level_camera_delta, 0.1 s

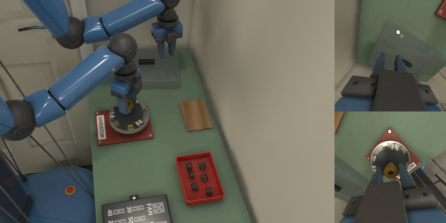R -95 803 704, 0 100 0, -42 0 -91, 43. L 23 798 944, 0 100 0, -93 0 -36, 28. Base. Camera 908, 3 76 64, 100 -3 0

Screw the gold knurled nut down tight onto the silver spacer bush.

R499499500500448500500 B500500500
